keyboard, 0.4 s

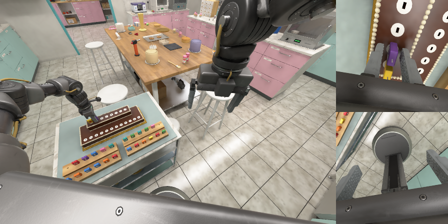R 130 252 235, 0 100 0, 99 0 -13, 110. L -506 629 467, 0 100 0, 51 0 -86, 29. Camera 750, 0 77 64, 100 0 0

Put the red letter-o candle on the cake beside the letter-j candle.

L> a1 r26 s3
